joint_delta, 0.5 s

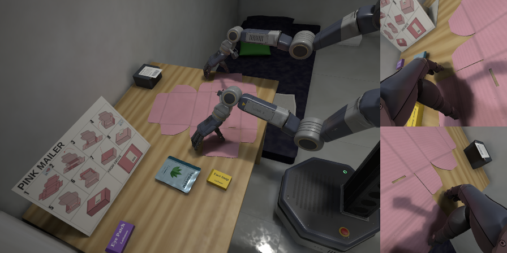R joints 8 59 -5 29 21 -59 -41, 714 -231 805, -3 -11 -99, 88 47 -8, 96, tips 15 -12 123, 21 106 124, 4 106 125, -13 107 122, -28 104 102. L joints -15 37 9 66 -34 -80 30, 604 211 806, -14 17 -98, -87 -48 4, 96, tips 15 12 123, 21 -102 125, 4 -106 125, -13 -107 121, -28 -105 102. Torso joints 565. Base. Camera 349 751 1613, 34 -56 -76, -91 -38 -14

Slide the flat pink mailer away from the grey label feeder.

R498503502471504524490500t500500500i500500500m500500500r500501500l501500500 L501494500482499520512500t500500500i500496499m500500500r500500501l500500500 B500500500
